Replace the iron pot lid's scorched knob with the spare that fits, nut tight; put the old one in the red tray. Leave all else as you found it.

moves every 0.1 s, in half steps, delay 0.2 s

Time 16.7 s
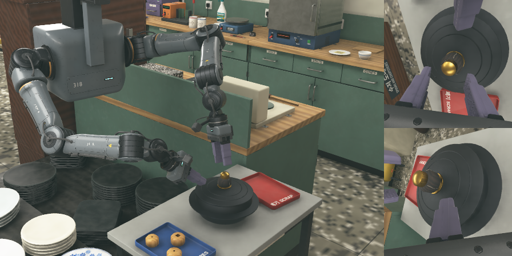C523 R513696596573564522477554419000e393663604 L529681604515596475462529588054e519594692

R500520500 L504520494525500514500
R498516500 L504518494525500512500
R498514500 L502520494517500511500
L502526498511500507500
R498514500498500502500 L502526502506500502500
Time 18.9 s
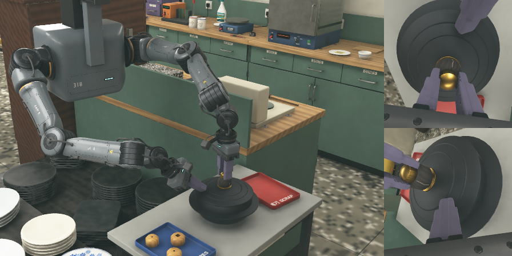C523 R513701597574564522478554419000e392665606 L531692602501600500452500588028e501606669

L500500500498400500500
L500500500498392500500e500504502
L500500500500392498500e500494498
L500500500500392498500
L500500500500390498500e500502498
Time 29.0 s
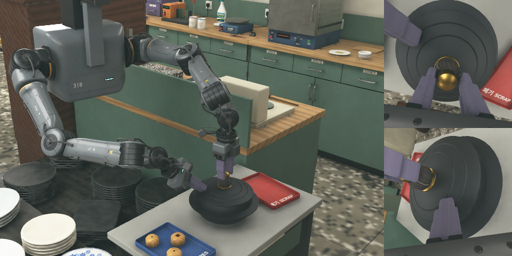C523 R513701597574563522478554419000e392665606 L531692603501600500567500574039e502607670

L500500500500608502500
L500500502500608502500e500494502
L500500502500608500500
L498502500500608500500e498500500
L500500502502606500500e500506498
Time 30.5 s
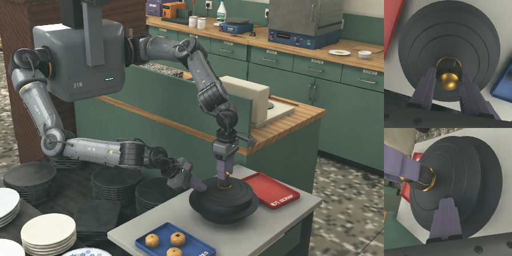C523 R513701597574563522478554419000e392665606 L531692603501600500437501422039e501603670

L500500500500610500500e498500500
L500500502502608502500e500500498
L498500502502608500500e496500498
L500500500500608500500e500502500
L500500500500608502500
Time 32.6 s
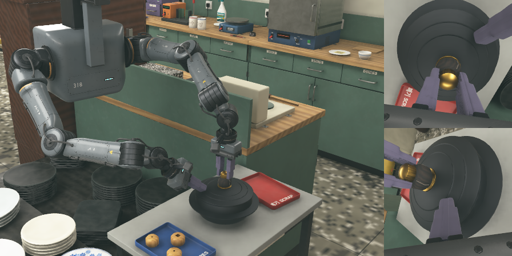C523 R513701597574563522478554419000e392665606 L531692602501600500415500552029e501606670

L498500502500390498500e502494502
L500500502500392498500e502498500
L500500502500392498500e500500500
L500500502500390498500e502500500
L500500502500392498500e500500500
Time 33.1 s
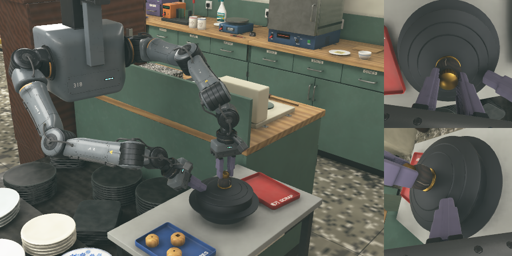C523 R513701597574563522478554419000e392665606 L531692602500600500411500454029e501608669

L500500502500392498500e500500500
L500500502500392498500e502500500
L500500502500392500500e500498500
L500500502500392500500e498500498
L500500502500392498500e500500500
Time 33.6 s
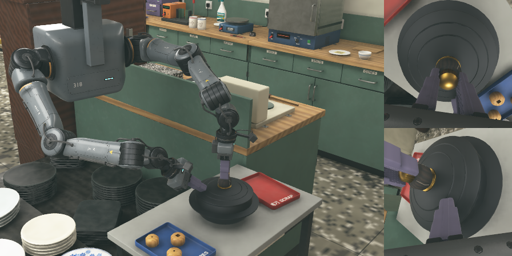C523 R513701597574563522478554419000e392665606 L531692602500600500494500400029e501608669

L500500502500392498500e500500500
L500500504500392500500e502496502
L500500504500392500500e500494502
L500500504500390498500e502500502
L500500504500392498500e502496504
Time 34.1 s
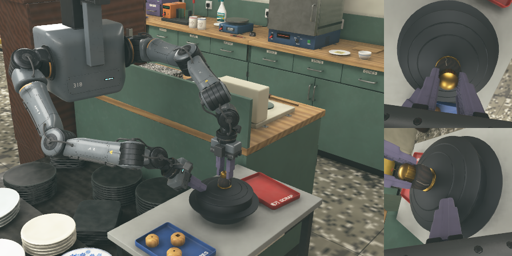C523 R513701597574563522478554419000e392665606 L531692602500600500583500444029e501608669

L498500504500392498500
L498500504500392498500e500500502
L498500504500392500500e500498502
L498500504500392500500e502498502
L498500502500392498500
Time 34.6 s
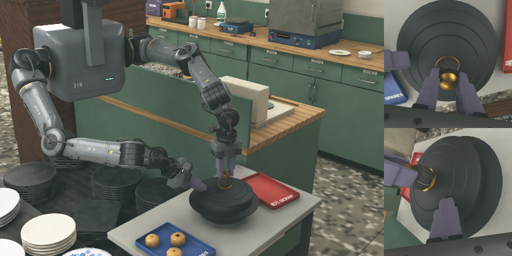C523 R513701597574563523478554419000e392665606 L531692602500600500591500542029e501608669

L498500502500398500510
L498500502500430500500
L498500502500476500500
L498500502500536500500
L500500502502584500500e506480504
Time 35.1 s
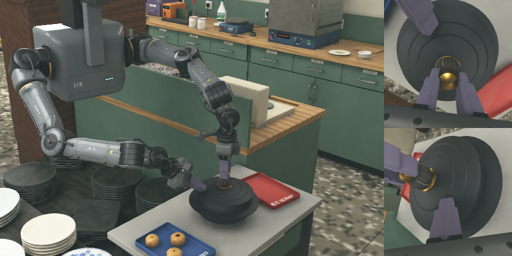C523 R513701597574563522478554419000e392665606 L531692602500600500523500597029e500611668

L500500502502604500500
L498500500500608502500
L500500500500608502500
L500502502502608500500
L500500502502608500500
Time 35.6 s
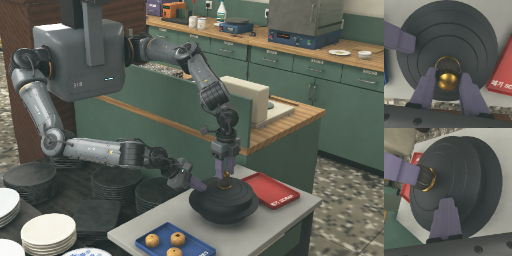C523 R513701597574563522478554419000e392665606 L531692602500600500580500560039e501606670

L500500500500608502500e502494502
L500500500500608502500e504500502
L498502502500608500500e500500502
L500500500500608500500e500500500
L500500500502608500500e500500498
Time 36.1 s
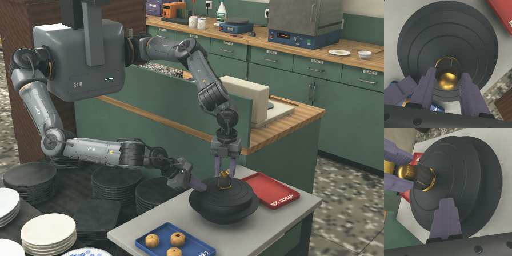C523 R513701597574563522478554419000e392665606 L531692602500600500592500461039e501603670

L498502502502608500500e498502498
L498502502500608500500e500504502
L500500502500608502500
L500500500500608502500e498494500
L500500500500608500500e496504498
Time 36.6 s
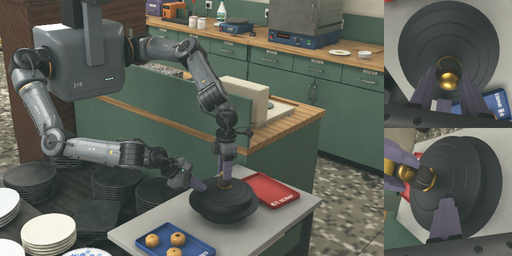C523 R513701597574563522478554419000e392665606 L531692603501600500514500401039e502603670

L498502502502608500500e502502500
L500500502500608500500e500498502
L500500500500608500500e498502500
L500500500500608500500e500504500
L498502500502608502500e498502496
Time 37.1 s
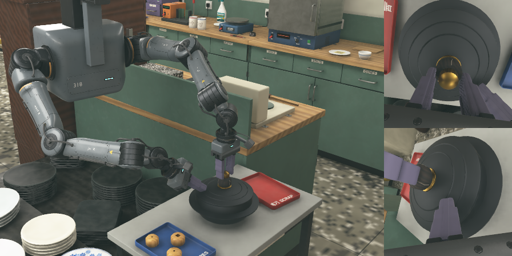C523 R513701597574563522478554419000e392665606 L531692603500600500422501437039e502603670

L500500502502608502500e498500498
L500500502500608500500e500502502
L500500502500608500500
L498502500502608502500e500498498
L498500500502608502500
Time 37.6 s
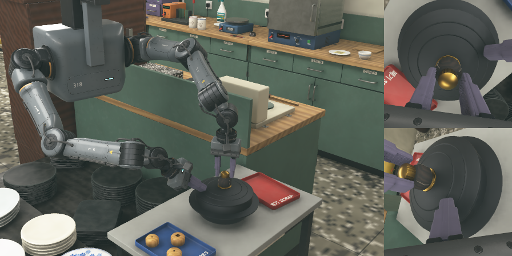C523 R513701597574563522478554419000e392665606 L531692603501600500406501534039e502603670

L500500500500602502461
L500500502500568500500
L500502502500530500500e502500502
L498502500500510500500
L500500502
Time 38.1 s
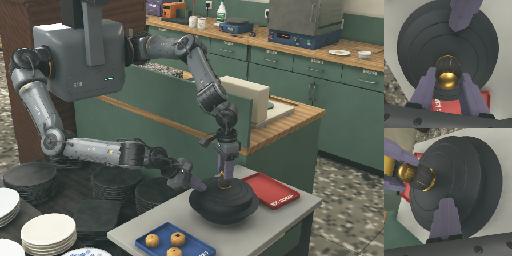C523 R513701597574563522478554419000e392665606 L531692602500600500469500595039e501600671

hold
hold
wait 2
L500500502500454500500
L498500502500408500500
L498500502500392500500
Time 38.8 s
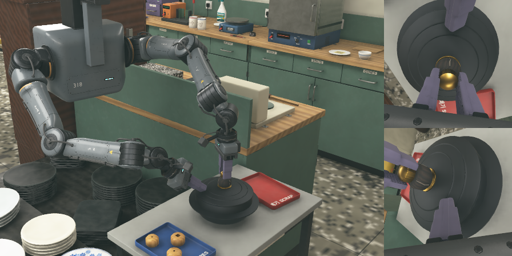C523 R513701597574563522478554419000e392665606 L531692602501600500469500595029e501600671

L498500502500392500500
L498500502500392498500
L498500502500392498500
L498500502500392498500e502506498
L498500502500392498500e504494502
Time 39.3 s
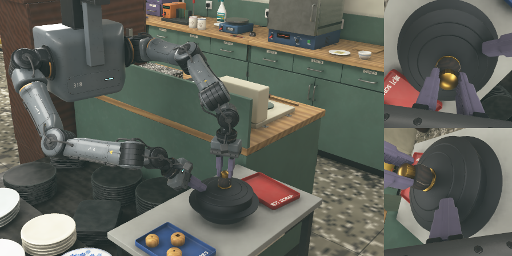C523 R513701597574563522478554419000e392665606 L531692602500600501403500524029e501607669

L500500502500392498500e504492502
L500500502500392498500
L500500502500392498500e502500500
L498500502500392498500e500498502
L500500502500392498500e498500500
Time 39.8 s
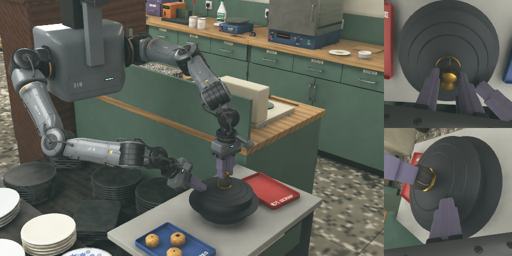C523 R513701597574563522478554419000e392665606 L531692602500600500430500428029e501608669

L498500502500394500500e500500500
L500500502500392498500e500498500
L500500502500392498500e502498500
L500500502500392500500e502496500
L500500502500392500500e502494500
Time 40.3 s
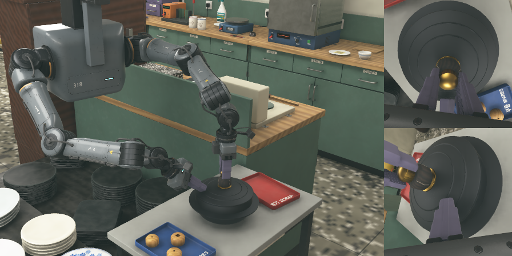C523 R513701597574563522478554419000e392665606 L531692602500600500525500403029e501608669

L498500502500392498500
L498500502500392498500e502504500
L498500502500392498500e504496502
L500500502500392498500e504492502
L500500502500392498500
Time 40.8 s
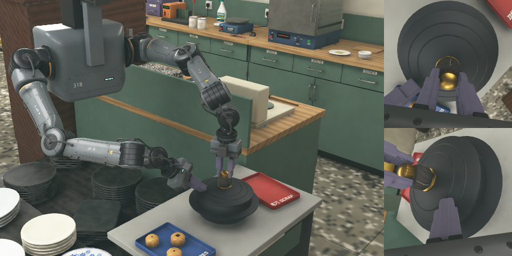C523 R513701597574563522478554419000e392665606 L531692602500600500596500472029e500608669

L498500502500392498500e502498502
L498500502500390498500e506492504
L498500502500392498500e502498502
L498500502500392498500
L498500502500398500510e494512496
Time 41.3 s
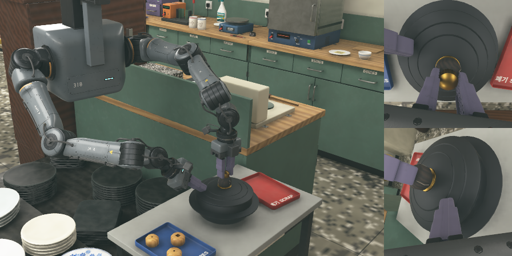C523 R513701597574563522478554419000e392665606 L531692602500600500573500568029e501607669

L498500502500432500500
hold
L498500502502534500500
L498500502502586500500
L498500502500606502500
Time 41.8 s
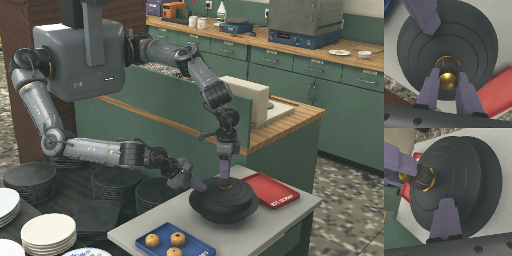C523 R513701597574563522478554419000e392665606 L531691602500600500525500597029e500609669

L500500502500608502500
L500500500500608500500e500472506
L500500500500608500500
L500500502502608502500e500490500
L500500502502608502500e500502498
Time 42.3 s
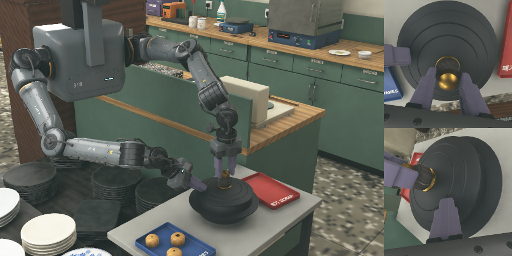C523 R513701597574563522478554419000e392665606 L531691602501600500595499532039e501604670

L498502500500608500500e500506500
L500502500500608500500
L500502502502608500500e502502500
L500500500502610500500
L500500502500608502500e498502500
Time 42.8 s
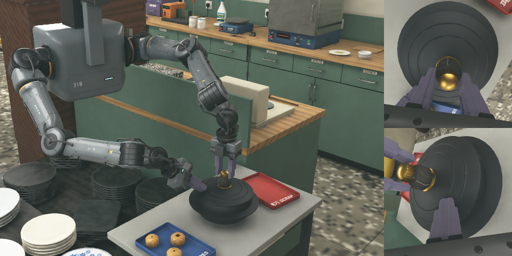C523 R513701597574563522478554419000e392665606 L531691603501600500576500435039e501603670

L498498502500608502500e502504502
L498502502500608500500e502506502
L500502500500608500500
L500500500500608500500e500494502
L500500502502610500500e498500498
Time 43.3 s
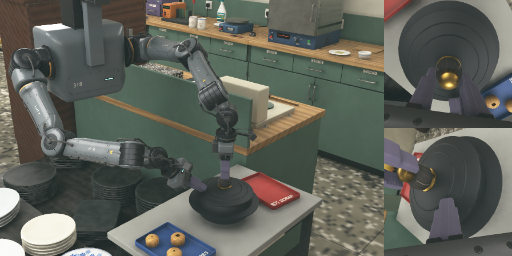C523 R513701597574563522478554419000e392665606 L530691603500600500483500401039e502603670

L500502502502608500500e498502498
L498500500500608502500e500502500
L498500500500608502500e500502500
L500500502500608500500e500496502
L500502502502610500500e502502500
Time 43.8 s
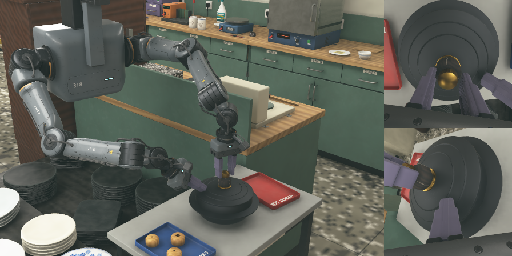C523 R513701597574563522478554419000e392665606 L531691602500600500407500464039e501603670

L500500502502608500500e498502498
L498500500500608502500e496502498
L498500500500602502485
L500502502500568500500e500496502
L500502502500532500500
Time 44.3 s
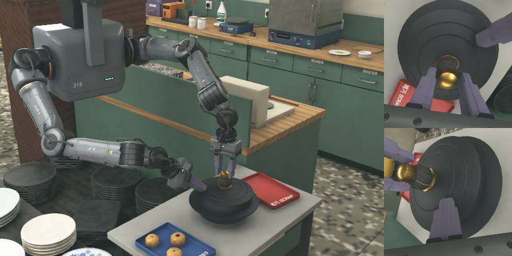C523 R513701597574563522478554419000e392665606 L531691602500600500421500562039e501603670

hold
hold
hold
hold
L498500502500456500500
L498500502500410500500
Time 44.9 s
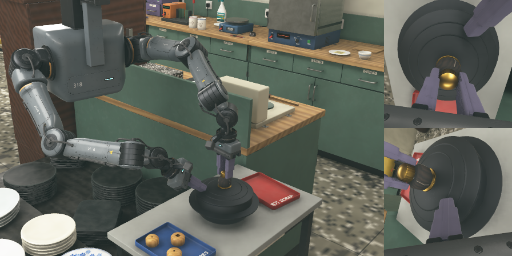C523 R513701597574563522478554419000e392665606 L531691602501600500438500578029e502602671

L498498502500392500500
L498498502500392500500
L498498502500392500500e498510496
L498498502500392498500e500498500
L498498502500392498500e504494502
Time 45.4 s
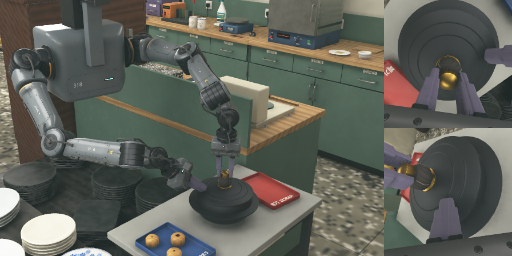C523 R513701597574563522478554419000e392665606 L531691602500600500400500506029e501607669

L500498502500392500500e500500498
L500498502500392500500e502500498
L500496502500392498500e502498500
L500496502500392498500e498496500
L500496502500392500500e500498498
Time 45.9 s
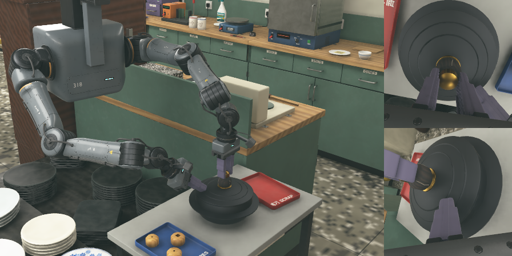C523 R513701597574563522478554419000e392665606 L531691602500600500443500418029e501607669

L500496502500392500500e502494500
L500496502500392498500
L500496502500394498500e504500500
L498500502500394500500e502496500
L500498502500394500500e502498498
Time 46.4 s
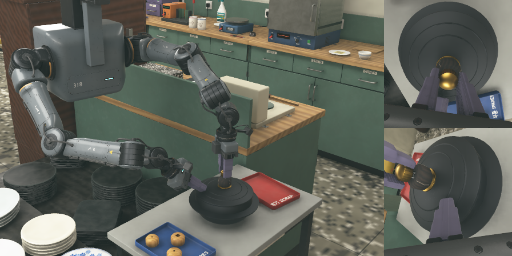C523 R513701597574563522478554419000e392665606 L531691602501600500541500409029e501607669

L498500502500392500500e502498500
L498500502500392500500e502498500
L500500502500400500500e500496500
L500500500500438500500
hold
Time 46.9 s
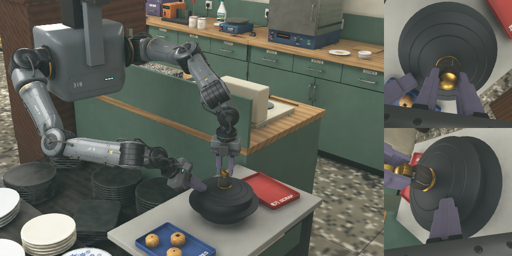C523 R513701597574563522478554419000e392665606 L531690602500600500599500486029e501606669

hold
L498500502500500500500
hold
hold
R488502495 L502482504500502498500
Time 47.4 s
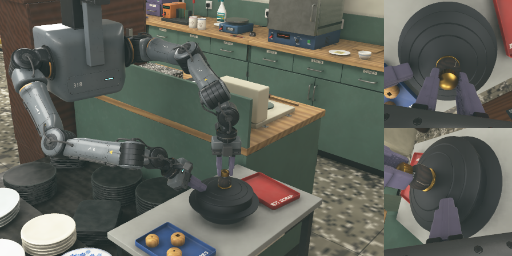C523 R513701597574563522478554419000e392665606 L531690602500600500600500504029e501606669

R477488486498502506540 L509466509500508498500
R469480464493506513540 L526472528498528496500
R464482441486510521540 L544486549495548492500
R461492429482514525540 L555494562493556488500
R461498427482514525540 L557502564495560488500
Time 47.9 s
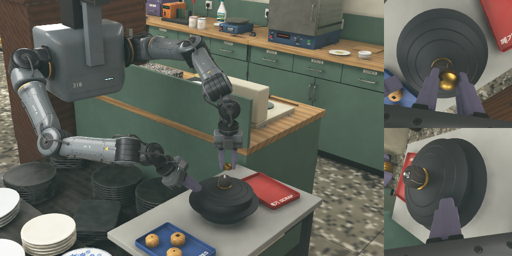C523 R508699591570569517471549418000e390664604 L534685607503600499599497489029e505602674

R456502425482514525540 L555506564497562488500
R456500423480516526535 L555506564499560486500
R460500425480516526500 L557510564499560486500e540494577
R460500425480516526500 L555518564501562486500e537510573
R461498429480514524500 L551536560507562489500e528522556
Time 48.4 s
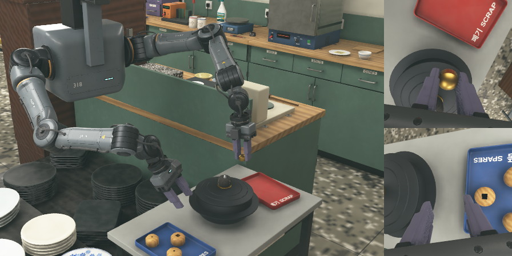C523 R497698570552585494451525417055e390654596 L550686625513599491577484438029e522594697

R463498435481514519500 L542554553510560495500e521532537
R470498448485512515500 L533574544512554501500e513544513
R482498467491506511500 L527586538514550505500e505554492
R493498484 L520592531515546507500e501566480
R498500496498502502500 L516592527515542511500e491568465
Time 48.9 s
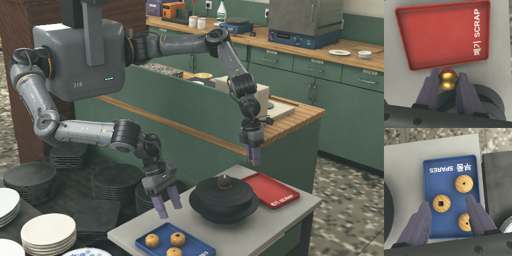C523 R487698553534590475438501421056e393645593 L562700640512599491531488406029e529601710

L512584521511536511500e487562463
R500502502500500500500 L509570515509528507500e484560467
L507550510504518504500e488544477
L504538506502508502500e491528485
R500500500 L504528502
